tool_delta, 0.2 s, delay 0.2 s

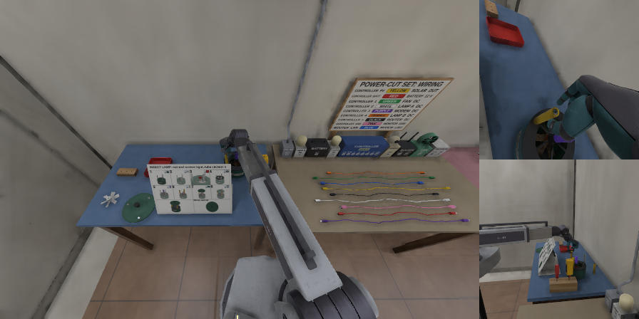R -80 698 635, 0 100 0, -60 0 80, 15, tips 15 24 122, 15 72 123, 7 36 87, -9 31 78, -18 32 70. Base. Camera 893, 0 77 64, 100 0 0

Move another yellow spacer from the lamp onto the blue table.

R500500513500500500499t500502500i500500500m500500500r500500500l501500500 B500500500
